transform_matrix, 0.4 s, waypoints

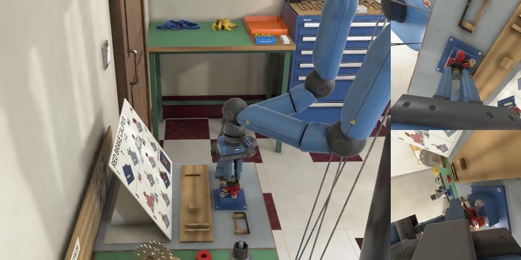R 447 -34 84, 25 89 -37, -10 -36 -93, 0. L 409 -14 94, 0 0 -100, 97 24 0, 20. Base. Camera 556 1164 881, -2 -88 -47, -100 3 -1
right matrix: 0.963 -0.098 0.252 0.447 -0.270 -0.358 0.894 -0.034 0.003 -0.929 -0.371 0.084; gripper: 0.000
left matrix: -0.243 0.970 0.003 0.409 0.970 0.243 -0.003 -0.014 -0.003 0.002 -1.000 0.094; gripper: 0.020
base: 0.000 0.000 0.000

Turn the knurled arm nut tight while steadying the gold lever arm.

left matrix: -0.895 0.447 0.004 0.409 0.447 0.895 0.001 -0.014 -0.003 0.003 -1.000 0.093
